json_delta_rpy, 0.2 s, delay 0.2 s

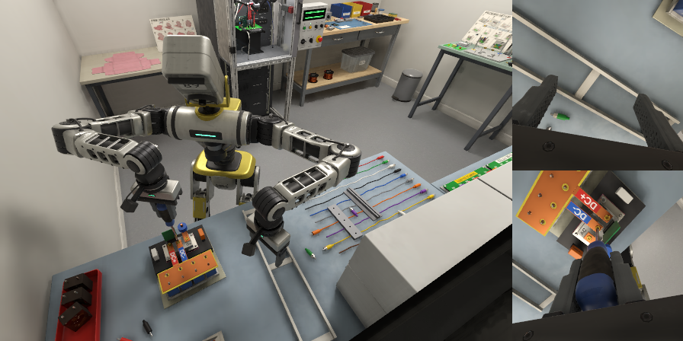R 415 -32 234, 0 0 -100, 0 -100 0, 29. L 450 260 168, 0 0 -100, -62 -79 0, 86. Base. Camera 795 281 807, -72 -10 -69, -15 99 0

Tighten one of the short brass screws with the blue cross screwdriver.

{"right": {"position": {"x": -0.1, "y": -0.6, "z": -0.4}, "rotation": {"roll": 0.1, "pitch": -0.1, "yaw": 1.5}, "grip": 0.00}}
